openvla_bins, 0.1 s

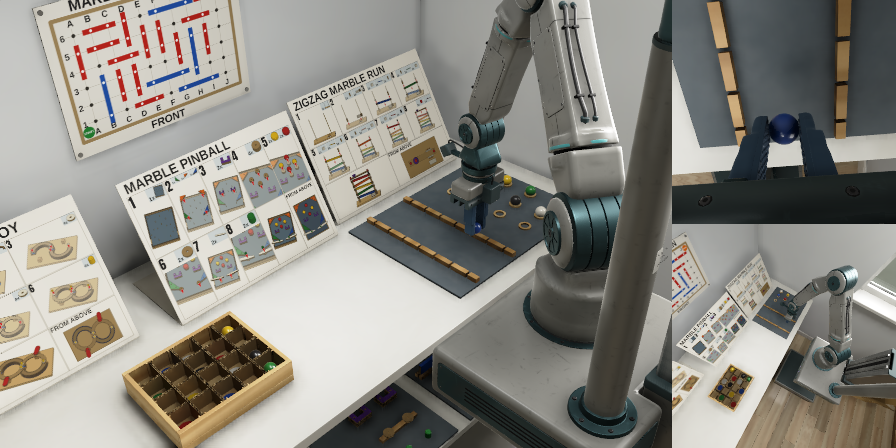R 287 3 1539, 5 82 57, 74 -41 53, 23. Base. Camera 1741, -6 -82 -57

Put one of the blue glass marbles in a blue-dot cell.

114 135 119 128 128 128 1 128 128 128
